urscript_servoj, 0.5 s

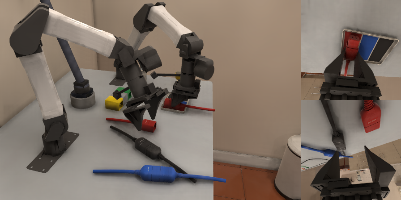R joints 35 -9 124 43 115 49, 322 -169 877, 51 -15 -84, 32 95 2, 75. L joints 33 37 77 67 89 30, 372 72 829, -2 -1 -100, 4 100 -1, 29. Camera 523 -865 1358, -23 85 -48, 96 27 2
servoj([0.6049, -0.1503, 2.1727, 0.7418, 2.0009, 0.8569]) # right
rq_move(0) # right
servoj([0.5678, 0.6412, 1.3431, 1.1679, 1.5580, 0.5273]) # left
rq_move(156) # left

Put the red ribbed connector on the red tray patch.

servoj([0.4370, -0.1580, 2.2246, 0.7304, 1.9988, 0.8405]) # right
servoj([0.5675, 0.6394, 1.3458, 1.1655, 1.5580, 0.5278]) # left
rq_move(190) # left
